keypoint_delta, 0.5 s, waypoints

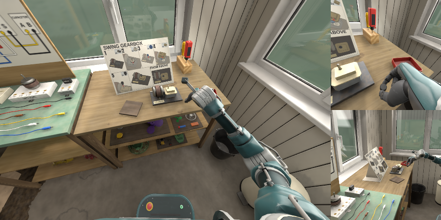R 131 470 480, -37 88 31, 61 -3 79, 6, tips 15 31 124, 17 60 125, 6 44 68, -10 40 61, -21 40 54. Base. Camera 1272, 0 76 65, 100 0 0

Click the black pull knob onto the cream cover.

R460420528503501505495501495t502516495i502485494m500500495r500502496l500501497 B500500500
